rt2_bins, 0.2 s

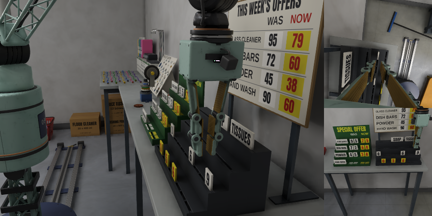R 657 -745 996, -1 2 -100, -100 1 1, 20. Camera 430 -1290 1245, 21 94 -26, 98 -22 0

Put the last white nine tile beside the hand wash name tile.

0 129 112 120 128 128 128 226
